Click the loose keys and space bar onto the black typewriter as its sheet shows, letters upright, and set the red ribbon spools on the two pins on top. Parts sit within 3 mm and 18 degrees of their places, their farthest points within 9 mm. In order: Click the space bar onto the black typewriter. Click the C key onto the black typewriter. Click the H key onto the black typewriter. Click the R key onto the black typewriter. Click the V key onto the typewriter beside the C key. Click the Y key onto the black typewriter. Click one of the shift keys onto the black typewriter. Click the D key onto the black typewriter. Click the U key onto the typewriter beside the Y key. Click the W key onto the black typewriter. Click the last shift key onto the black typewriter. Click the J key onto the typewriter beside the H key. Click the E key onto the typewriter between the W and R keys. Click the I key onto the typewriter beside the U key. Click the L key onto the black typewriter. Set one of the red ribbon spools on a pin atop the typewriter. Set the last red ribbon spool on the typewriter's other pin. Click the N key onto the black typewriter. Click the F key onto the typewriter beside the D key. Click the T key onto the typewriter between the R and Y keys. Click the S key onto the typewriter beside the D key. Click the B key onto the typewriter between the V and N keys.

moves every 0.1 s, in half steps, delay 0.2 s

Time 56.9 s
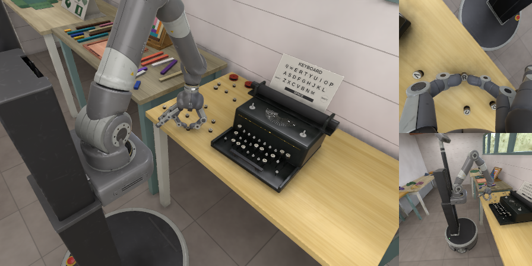C542 R495694472494598480400495505009t500481658i530625657m500513661r470625657e467546438

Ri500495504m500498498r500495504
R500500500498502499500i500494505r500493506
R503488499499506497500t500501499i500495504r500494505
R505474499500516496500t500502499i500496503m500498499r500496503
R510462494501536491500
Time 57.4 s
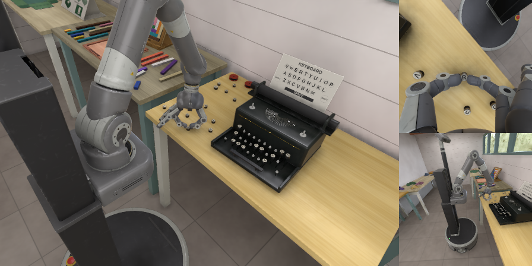C542 R495693472494598479400495506009t500480658i530620661m500512660r470620661e467546439

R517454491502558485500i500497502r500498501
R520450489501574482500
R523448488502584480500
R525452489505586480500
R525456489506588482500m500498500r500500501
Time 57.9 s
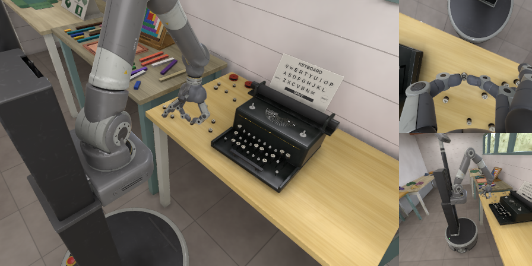C542 R500680470498599484421508561007t500481658i530616664m500511660r470616664e459539430

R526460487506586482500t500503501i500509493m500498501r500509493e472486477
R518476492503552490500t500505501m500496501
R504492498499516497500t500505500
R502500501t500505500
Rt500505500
